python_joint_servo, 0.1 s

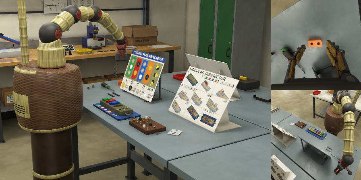R joints -15 64 16 46 0 53 143, 796 209 73, 0 0 -100, 79 -61 0, 76. Torso joints 413. Base. Camera -1179 -1857 725, 69 67 -26, 70 -72 0
arm.servo_j([-0.267, 1.121, 0.287, 0.795, -0.004, 0.934, 2.501])
arm.gripper.move(0.076)
torso.move(0.413)
base.move(0.000, 0.000, 0.000)

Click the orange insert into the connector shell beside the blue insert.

arm.servo_j([-0.270, 1.149, 0.289, 0.781, -0.005, 0.919, 2.513])
